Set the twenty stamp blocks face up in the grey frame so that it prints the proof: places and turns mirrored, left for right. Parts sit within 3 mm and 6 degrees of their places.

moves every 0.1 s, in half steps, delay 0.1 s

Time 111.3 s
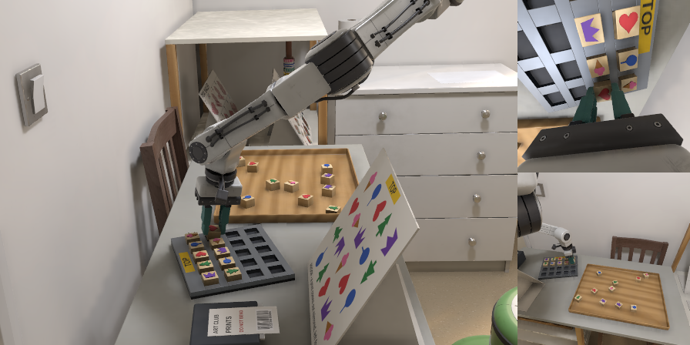C521 R469658567484598510405487471029e534554521

R502506499489500481500
R500508500488500479500
R500508500490500483500
R500510500493500490500
R500510500
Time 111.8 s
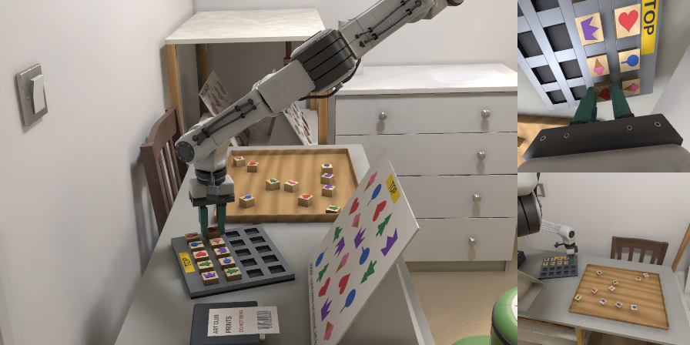C521 R469660567498600502404499472029e527555529

hold
hold
hold
R499498498499500498511
hold
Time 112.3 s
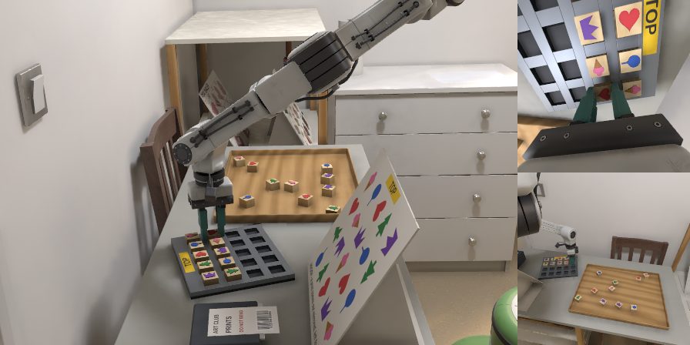C521 R469661567500600501404500472029e527555530

hold
hold
R500500500
hold
R501488502
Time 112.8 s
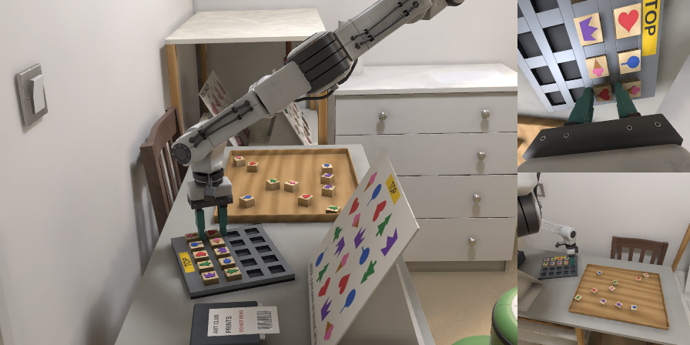C521 R469661567500600501404500472040e527555530

R501468502500502500500e499470487
R506446508500504500500e496454482
R517430523500506500500
R533426545500506500500
R548432564500504500500
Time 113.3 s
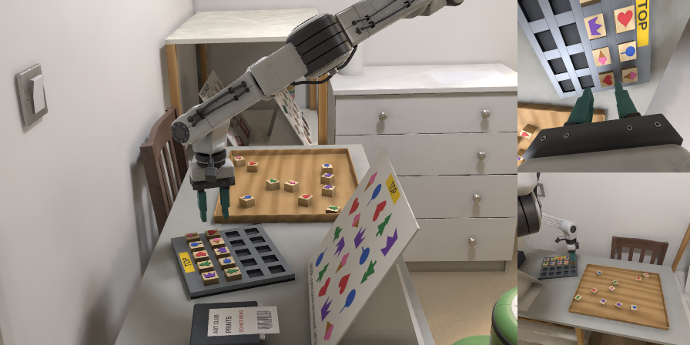C521 R472647572499600501403500475040e526544526

R557442580500504500500e486452502
R562452586499506498500e478456514
R566462591499506498500
R567468593
R568474595500504500500
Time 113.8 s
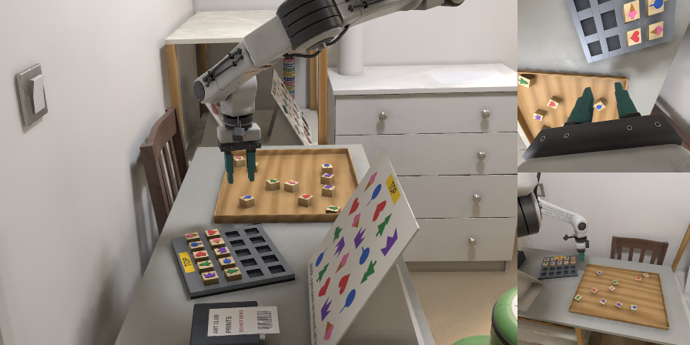C521 R489634595499600500402500479040e521535530

R568478595500506500500e466494548
R568482595e462494558
R568484595499504498500
R568488595499506498500
R571492596500506500500
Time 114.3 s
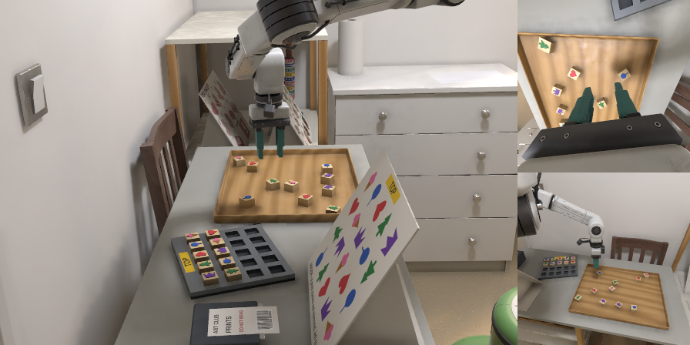C521 R507630620500600500401500484040e511535546

R570498594500504500500e468520586
R569504596502504499500e472522595
R568510595500506500500e478530599
R570516594500506500500e485536605
R567524593500504500500e493540608
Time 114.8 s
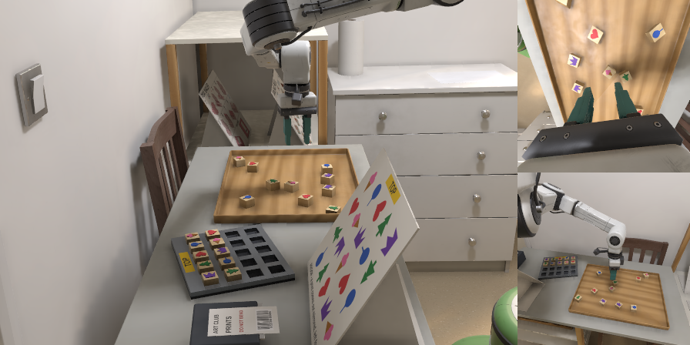C521 R526632645499600500401499488040e505543572

R567528593500504500500e502542608
R566538589500504500500e512546606
R561550584500506500500e521550602
R551558571e525548585
R538560551502504499500e526542563
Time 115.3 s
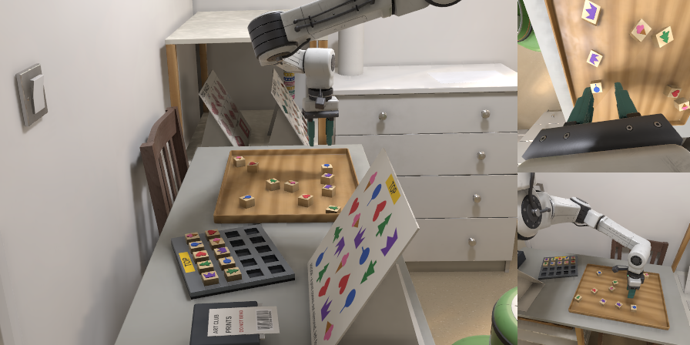C521 R543643668500600499400500492040e509555599

R523554532502506499500
R511540515
R504524505500504500500
hold
hold
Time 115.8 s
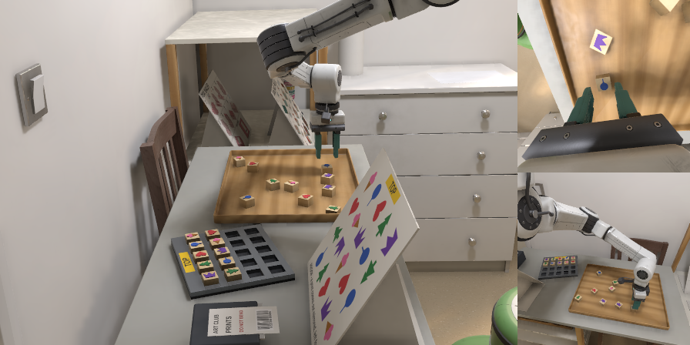C521 R546653672500600499400500496040e512561605

hold
hold
R500500500
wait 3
R499514498
R499528498
R501534497
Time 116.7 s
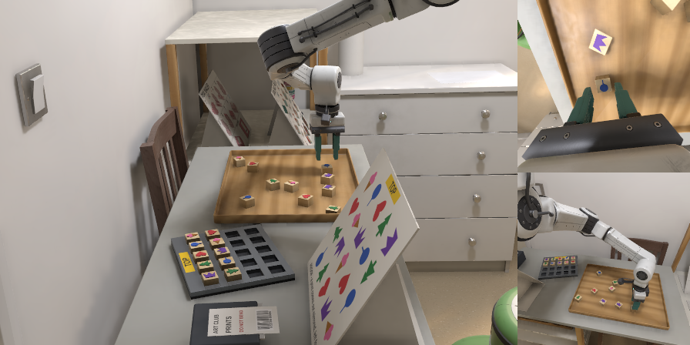C521 R546656672500600499400500496040e513563605

R500532500
R500526500
R500516500
hold
hold
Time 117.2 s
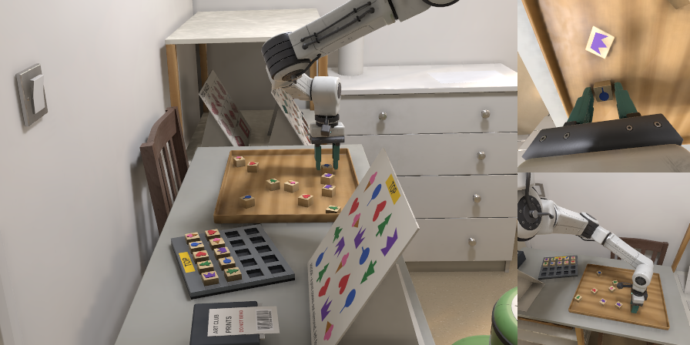C521 R546661672500600499400500496040e515566605

hold
Re493484510
Re489464525
Re488452536
R500500500500498500500e489448540
Re493454538
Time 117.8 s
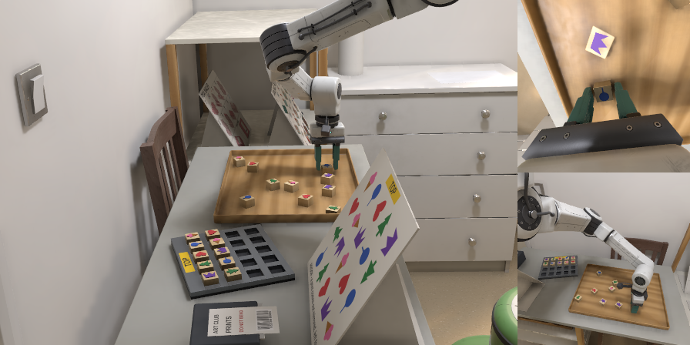C521 R546661672500600500400500496040e512557612

hold
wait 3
R500500500500500500460
hold
hold
hold
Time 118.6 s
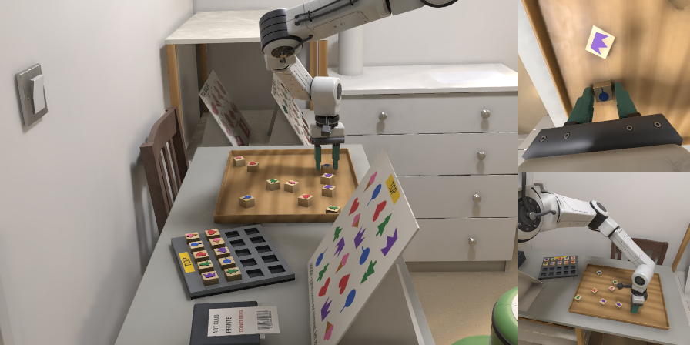C521 R546662672500600500400500495040e512554615

hold
hold
hold
hold
R502498499e500508491
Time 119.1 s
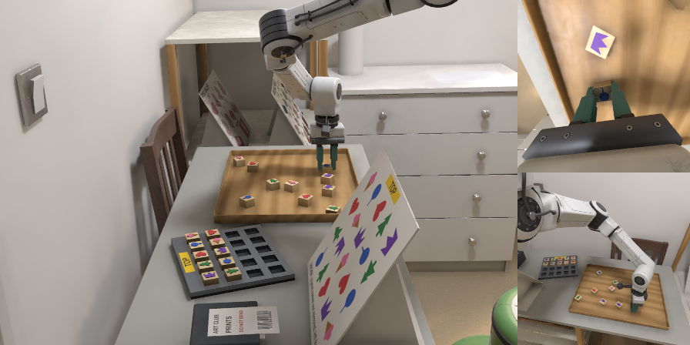C521 R546662672500600500400500495029e512554614

Re503528472
Re508548459
Re512558453
Re517560453
Re523560457
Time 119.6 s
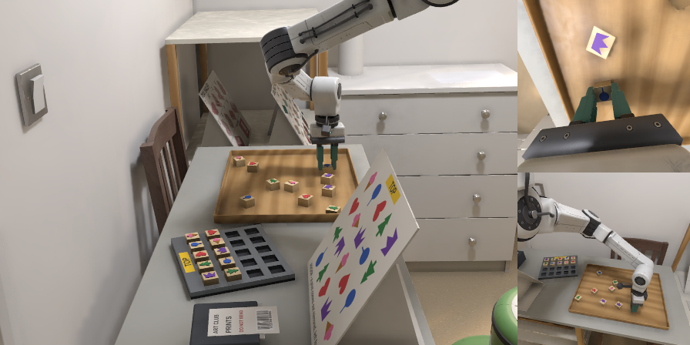C521 R546661672500600500400500495029e515566605

Re528560459
Re531560462
Re535560465
R500496500e535552469
R500478500e518526481
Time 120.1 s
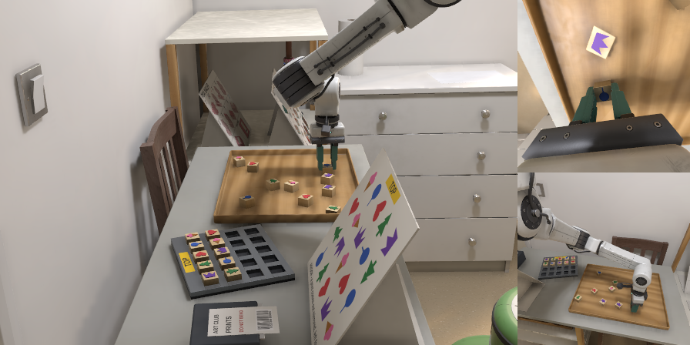C521 R546661672500600500400500495029e523582595

R499456498
R495436489501490502500
R491424474501476502500
R480428441501468502500
R471440410503464503500e491482399
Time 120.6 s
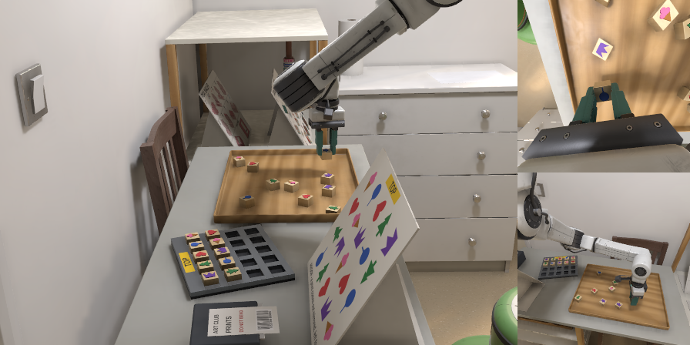C521 R543645666498600501402499481029e521579586

R465458391503462503500e501484377
R464474383501462502500e513486372
R463484381501462502500e527486368
R462490379503462501500e540482367
R462496379503462503500e551478368
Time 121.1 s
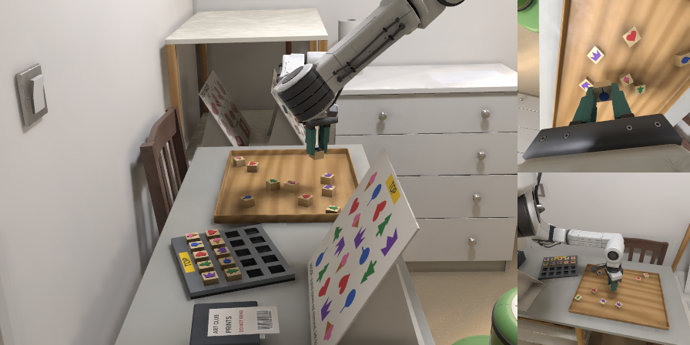C521 R533638635495600503415498448029e525575551

R463500381503462503500
R461500382503462501500
R461502382503462501500
R461504382503462503500
R461506382505462502500
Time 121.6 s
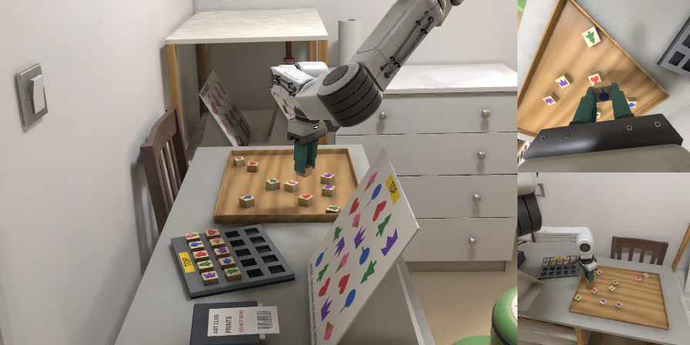C521 R523638603492600504438498421029e545568520

R461508382504462500500e587468424
R460508380505462502500e584468437
R460510380505462502500
R461510382505462502500
R459508383505462502500
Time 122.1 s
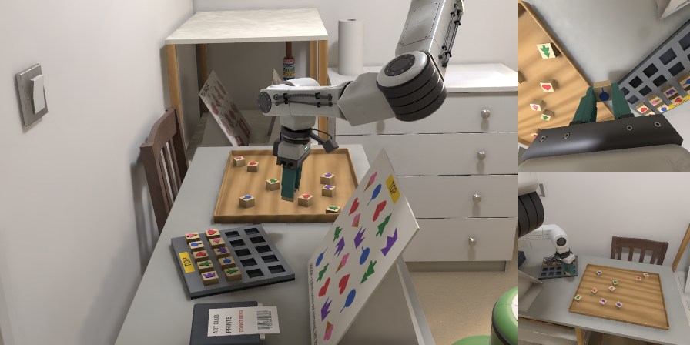C521 R512641571489599506470502405029e568561504

R459508383507462501500
R459508383507464501500
R457508383507464501500e535494491
R454512385507462501500
R452516392505462502500
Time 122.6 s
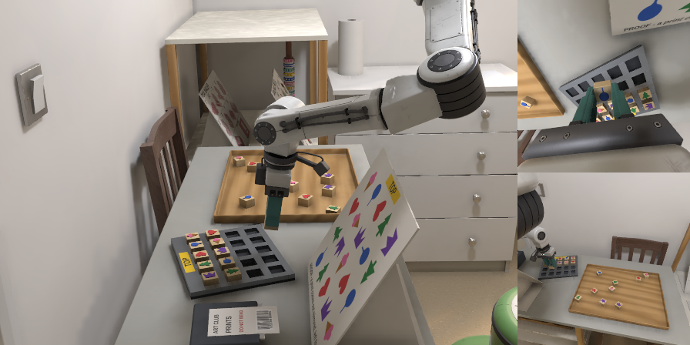C521 R500643540486599509504509400029e580560501

R460530415505464502500
R472542440504468500500
R484540468504478500500
R493530488503490501500
R499516498500496500500
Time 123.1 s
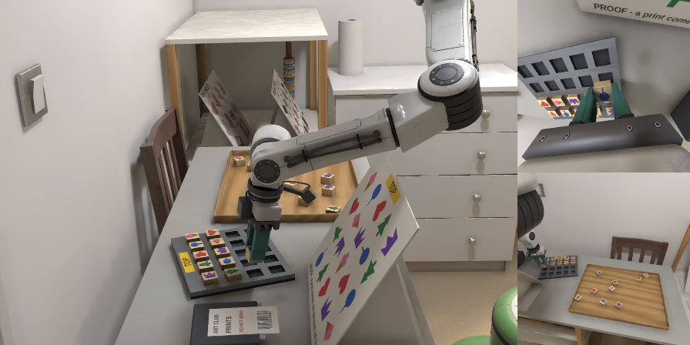C521 R494652525483598510527514405029e580567504

hold
hold
hold
hold
R498514501502500499500e492502501
R499526503501500497500
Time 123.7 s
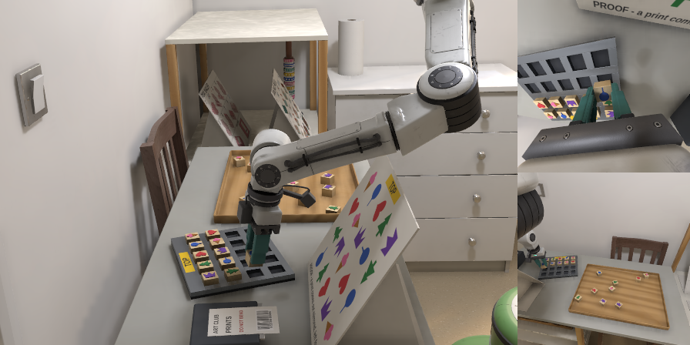C521 R494653525483598509528514405029e579567504

R499524503501500497500
R499516503
R502510499
R505504498
R507502495498500496500
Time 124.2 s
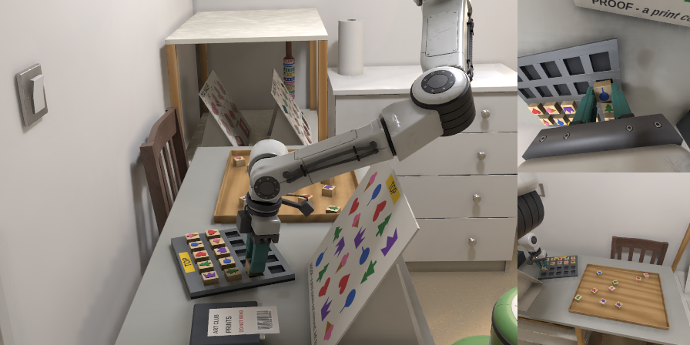C521 R494658526485598510528514405029e578569506

R505502498497500493500
R502504499493500488500
R501504502490500483500
R501508502490500478500
R499508503491500480500
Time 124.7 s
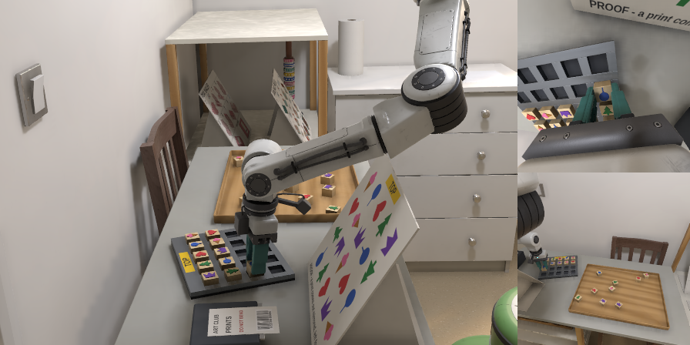C521 R494659525495600504529506404029e569567507

R499508503
R499508503498500496500
hold
R500502500
hold
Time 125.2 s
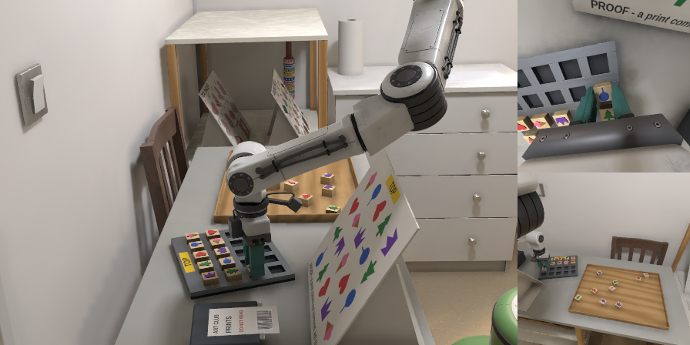C521 R494661526502600501529501404029e566567508

hold
R500500500500500500511
hold
hold
hold
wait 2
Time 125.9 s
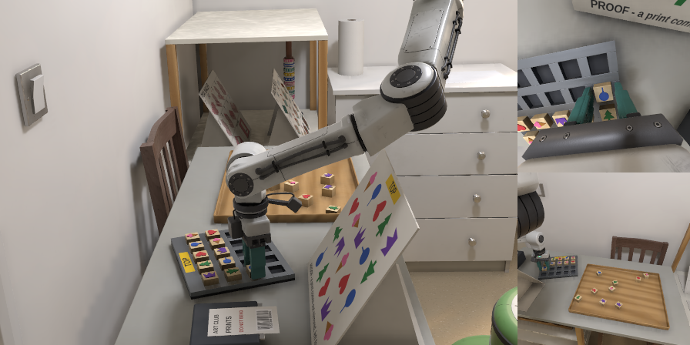C521 R493661526502600501529501404040e565567508

R501488502500502500500
R501468502500508500500
R503444507500514500500e505464481
R507426521500520500500e507454475
R516420546500522500500e507454477
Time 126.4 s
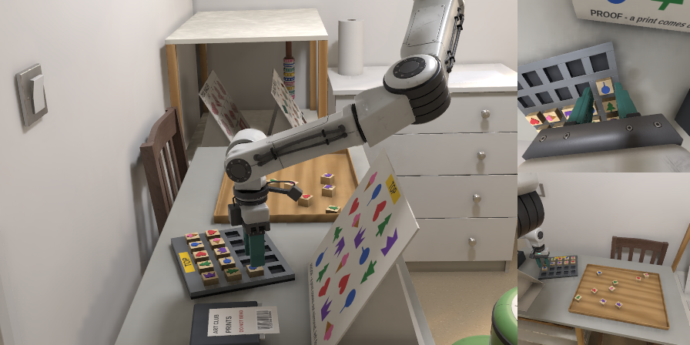C521 R494650528502600501520500402040e567561504

R525424572500524500500e507462482
R535434594500524500500e499470487
R539448608500524500500e488482497
R541462613500524500500e476490504
R543472617502524499500e466498513
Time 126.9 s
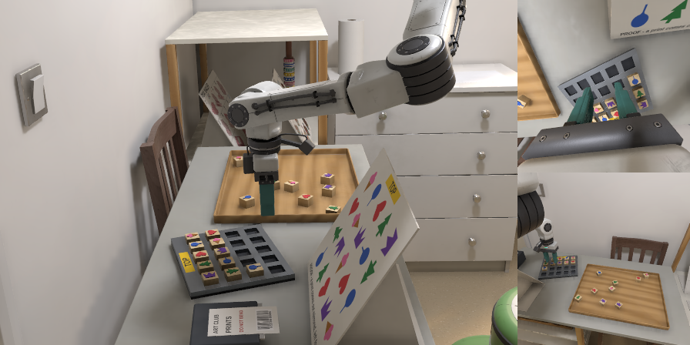C521 R503634552501600500497500400040e565554502

R544480619502524499500e456506519
R542486619500524500500e447514528
R542494619500524500500e440522537
R542498619500524500500e435526546
R544510619500524500500e432534558
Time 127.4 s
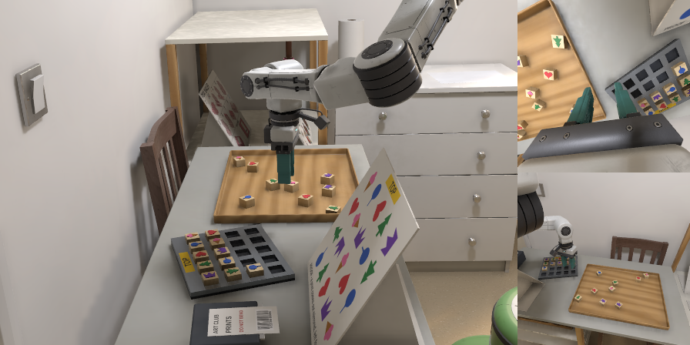C521 R515631584500600500475500403040e550558511

R543522617502524499500e434542568
R539538614502524499500e438548578
R536552607501524502500
R532562587501524502500
R522564560500524500500
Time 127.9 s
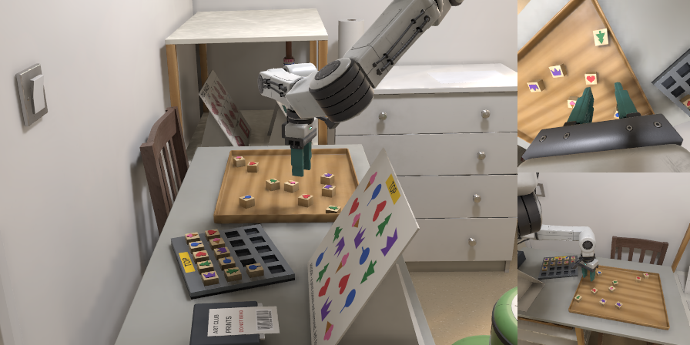C521 R525643612500600500454500411040e535571531

R511556535500520500500
R506542515500512500500
R502524505501506502500
hold
hold
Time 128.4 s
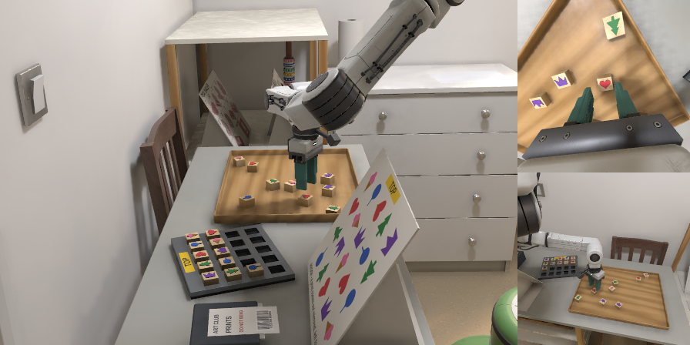C521 R527652617500600500445500416040e534575537

hold
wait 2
R498516496
R498532495
R498538496
R499534498
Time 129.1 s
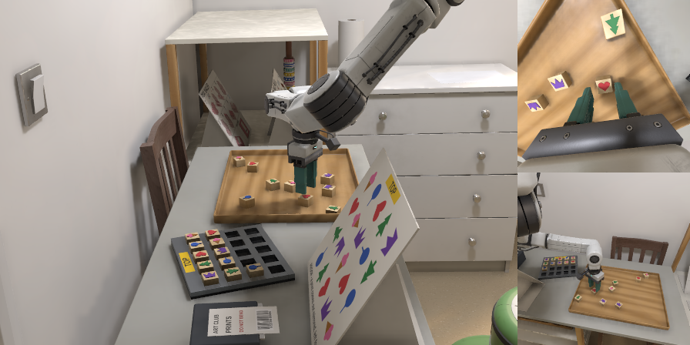C521 R526657617500600500445500416040e536577537

R500524500
R500514500
hold
hold
R500500500
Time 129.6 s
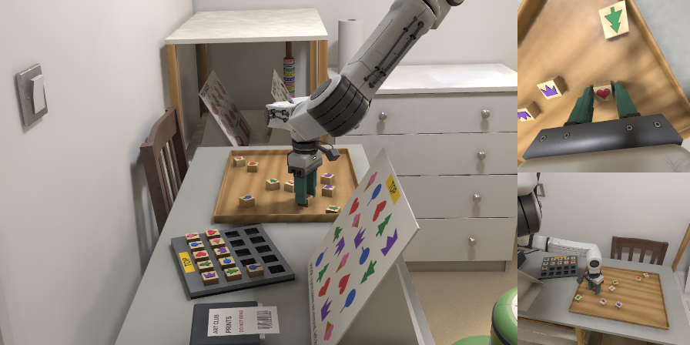C521 R526662616500600500445500416040e536578538

hold
R500500500499500498460
hold
hold
hold
hold
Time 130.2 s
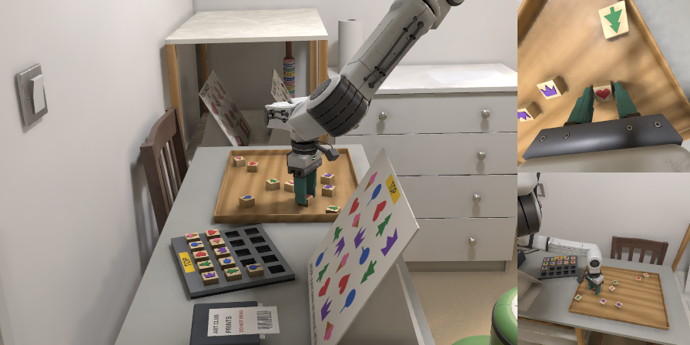C521 R526662616500600500445500416040e536578538

hold
hold
hold
R500496500
R500478500
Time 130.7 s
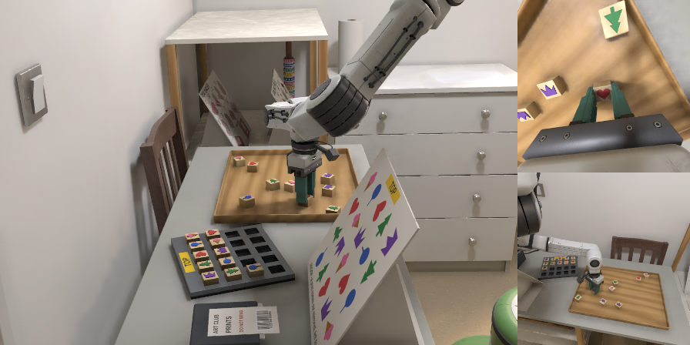C521 R526661616500600500445500416029e536578538

R499456498e489478490
R496434491502490504500e492470477
R491418480503480503500
R481414456503476503500
R470420432503474503500
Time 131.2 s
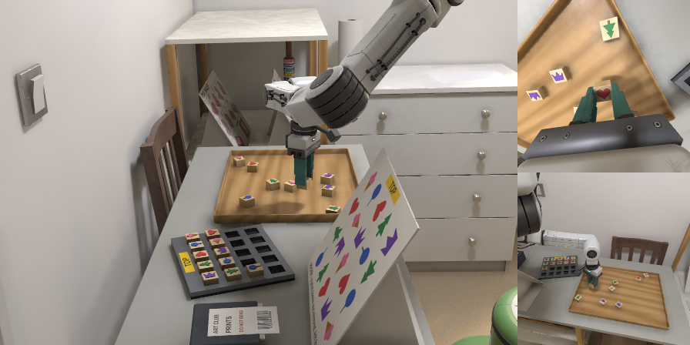C521 R524644612498600502455501411029e537571530

R460434415502474505500
R456446406502474505500
R456460399503476503500
R455472398503476503500e565458434
R453484394504474505500e565462445
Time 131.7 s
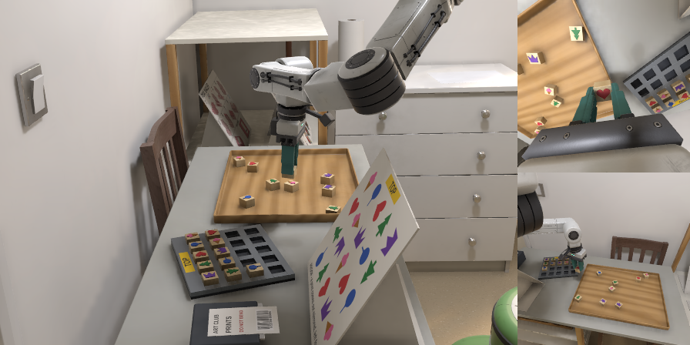C521 R512631586494600504477502403029e552559511

R451494393504474505500
R452504392504476505500
R453514394504476505500
R454526396506474504500
R456536399505474502500
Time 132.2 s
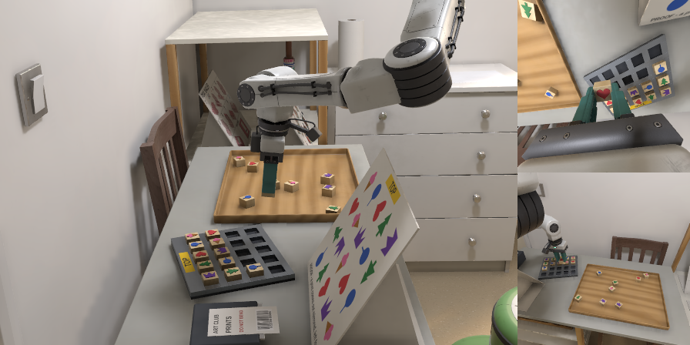C521 R499633558489599507501507400029e568556502

R458550405505474502500e526518499
R462562414504476505500
R471566434504476505500
R480562459506476504500
R488550479503482503500
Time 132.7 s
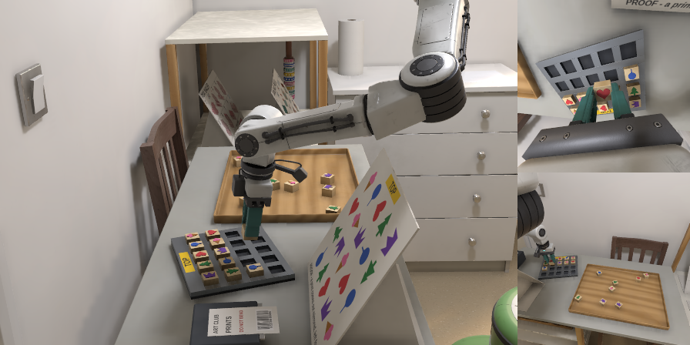C521 R490648538485598509523513403029e573565504

R497534493501490502500
R500516500
R500504500500498500500
hold
hold
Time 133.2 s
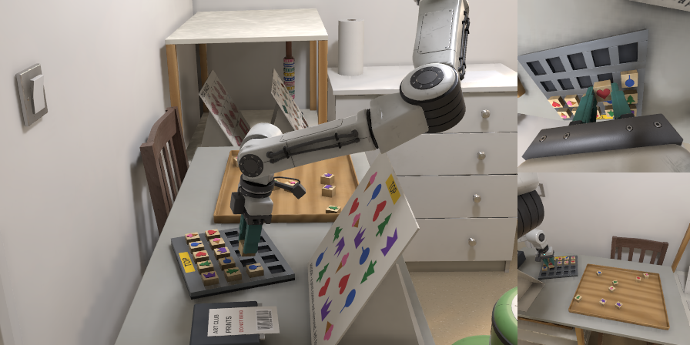C521 R490653537483598509528513405029e573568506

hold
R500514500501500497500
R500528500502500495500
R500528500
R501516497
R504508498
